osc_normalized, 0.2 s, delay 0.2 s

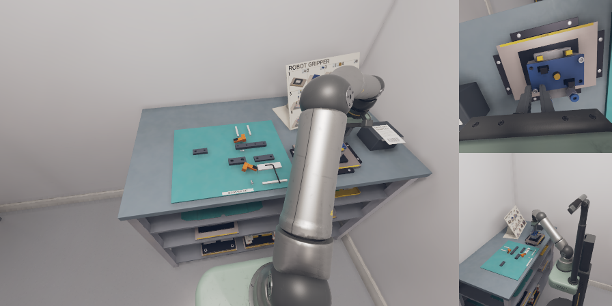R 515 -404 99, 0 0 -100, 13 99 0, 14. Base. Head -9 49. Camera 10 138 660, 65 -10 -75, -15 -99 0

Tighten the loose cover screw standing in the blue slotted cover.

[0.000, 0.000, 0.054, 0.000, 0.001, 0.275, 0.74, 0.000, 0.000, 0.000, 0.000, 0.000]
